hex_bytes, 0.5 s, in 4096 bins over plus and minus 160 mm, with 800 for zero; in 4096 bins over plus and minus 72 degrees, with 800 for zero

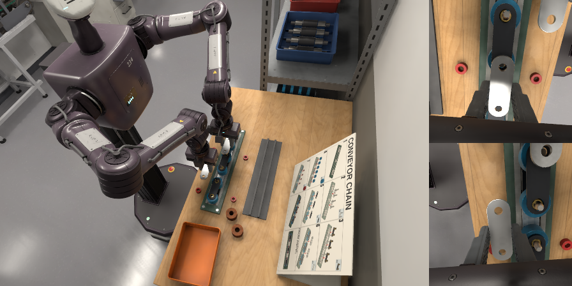R -141 869 519, 0 100 0, 95 0 -30, 29. L -53 856 621, 0 100 0, -95 0 30, 29. Base. Camera 944, -10 80 59, 99 12 0

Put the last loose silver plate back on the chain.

7F0A6F77B800800800FFF7FA7F5806800800800FFF800800800
